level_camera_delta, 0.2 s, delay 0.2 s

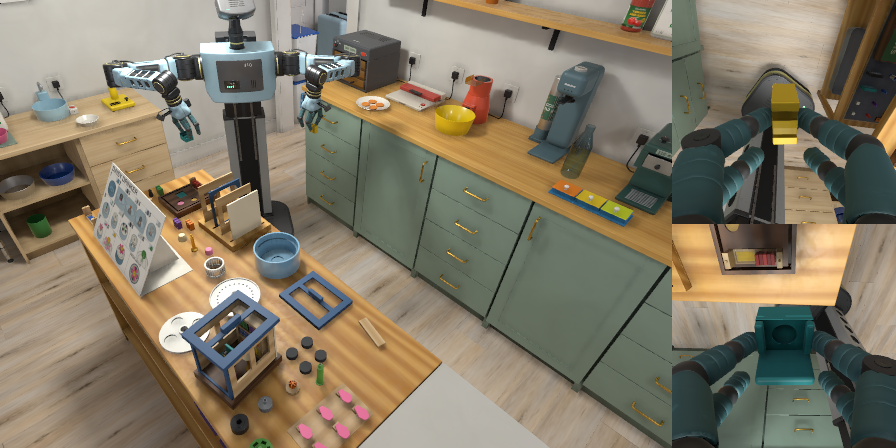R -567 816 1570, 18 97 19, -72 0 69, 37, tips 19 -26 131, 19 27 132, -19 38 131, -19 -38 131. L -82 820 1671, -12 99 8, -62 -1 -78, 13, tips 19 15 131, 19 -14 131, -19 -25 131, -19 25 131. Base. Camera 1100, 2 63 77, 100 -4 0

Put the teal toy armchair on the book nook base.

R500500500500500500485t500508498i500487497m500501500r500499500 L500500500500500500487t500493497i500512495m500500500r500500500 B480488500
